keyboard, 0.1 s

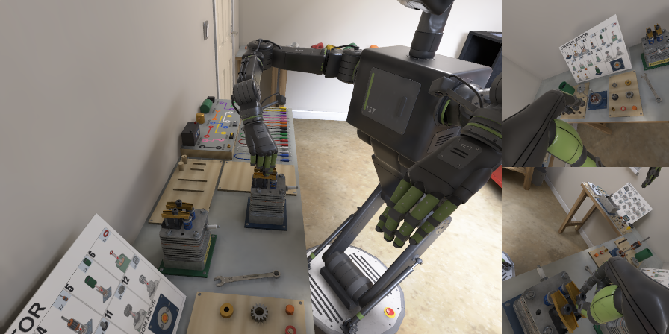R 51 475 685, 0 100 0, 41 0 -91, 1, tips 14 35 124, 16 59 125, 6 44 69, -10 40 61, -21 40 55. L 260 312 329, 0 100 0, 90 0 43, 96, tips 15 12 123, 21 -106 124, 4 -106 125, -13 -107 122, -28 -104 102. Base. Camera 652, 1 56 83, 100 -2 0

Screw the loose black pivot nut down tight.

R> e7 x1 middle 0 0 -1 ring 0 0 -1 little -1 0 -2
